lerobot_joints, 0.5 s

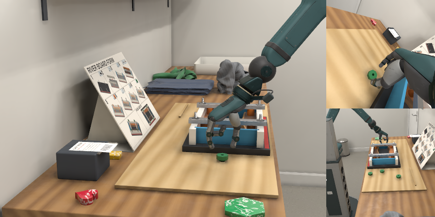R joints 73 23 117 3 0, 229 -511 61, 0 0 -100, 29 -96 0, 29, tips 15 16 124, 15 77 126, 7 43 74. Torso joints 595. Base. Camera 1499 -443 462, -96 -18 -23, -18 98 -1
{"j1.pos": 73.3, "j2.pos": 23.0, "j3.pos": 116.7, "j4.pos": 3.3, "j5.pos": 0.1, "grip.pos": 30, "thumb_x.pos": 14.8, "thumb_y.pos": 16.4, "thumb_z.pos": 124.5, "index_x.pos": 15.2, "index_y.pos": 76.9, "index_z.pos": 125.6, "middle_x.pos": 6.5, "middle_y.pos": 43.3, "middle_z.pos": 74.3, "t1.pos": 594.6, "forward.pos": 0.0, "left.pos": 0.0, "turn_left.pos": 0.0}

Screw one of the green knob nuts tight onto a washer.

{"j1.pos": 73.3, "j2.pos": 27.1, "j3.pos": 117.2, "j4.pos": -1.2, "j5.pos": 0.1, "grip.pos": 30, "thumb_x.pos": 14.5, "thumb_y.pos": 16.4, "thumb_z.pos": 124.9, "index_x.pos": 14.9, "index_y.pos": 77.2, "index_z.pos": 125.8, "middle_x.pos": 6.6, "middle_y.pos": 43.3, "middle_z.pos": 74.5, "t1.pos": 594.6, "forward.pos": 0.2, "left.pos": 0.0, "turn_left.pos": 0.0}
